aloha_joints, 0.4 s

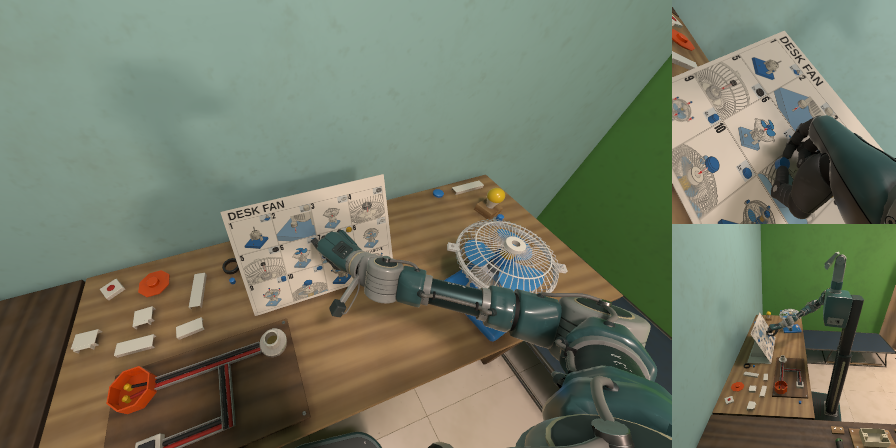R joints 33 50 -66 113 -8 -34 53, 534 -67 132, 49 11 -86, 69 55 46, 3, tips 18 34 106, 18 60 107, 7 45 62, -10 43 56, -22 42 51. Torso joints 804. Base. Camera 130 -20 722, 65 -12 -75, -19 -98 0
[0.569, 0.876, -1.159, 1.972, -0.138, -0.585, 0.930, 0.04, 0.018, 0.034, 0.106, 0.018, 0.060, 0.107, 0.007, 0.045, 0.062, -0.010, 0.043, 0.056, -0.022, 0.042, 0.051, 0.804, 0.000, 0.000, 0.000]

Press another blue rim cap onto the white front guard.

[0.570, 0.875, -1.160, 1.970, -0.137, -0.586, 0.929, 0.00, 0.019, 0.042, 0.102, 0.020, 0.052, 0.103, 0.007, 0.045, 0.062, -0.010, 0.043, 0.056, -0.021, 0.041, 0.052, 0.804, -0.001, -0.008, -0.198]
